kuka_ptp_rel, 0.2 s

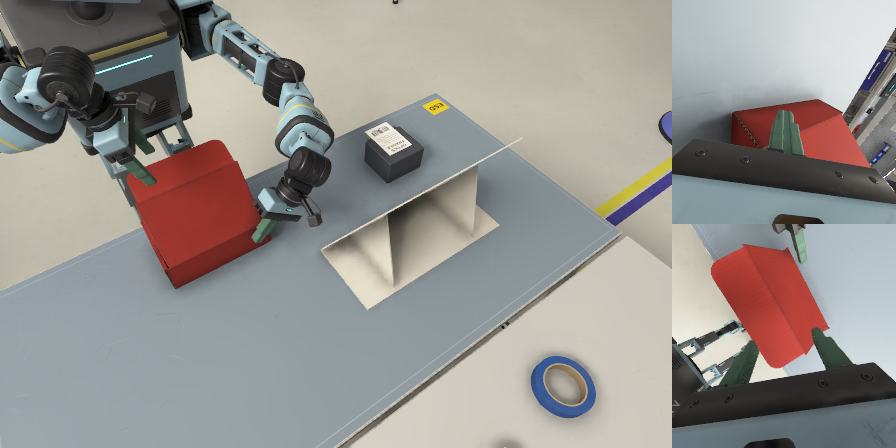R joints 125 19 -67 78 99 -103 -7, 538 -55 285, 5 25 -97, 95 -31 -3, 75. L joints 104 19 -74 46 114 -78 21, 660 87 72, -5 -67 -74, 2 -74 67, 0. Torso joints 422. Base. Camera 1236 -95 879, -50 34 -80, 56 83 0

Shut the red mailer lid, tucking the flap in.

R: PTP_REL {A1 0.09, A2 -9.01, A3 -0.80, A4 -9.14, A5 -1.04, A6 -0.46, A7 -7.98}
L: PTP_REL {A1 -0.36, A2 -0.05, A3 -0.06, A4 -0.11, A5 0.00, A6 0.13, A7 -0.18}
SET_torso({t1 1.9})
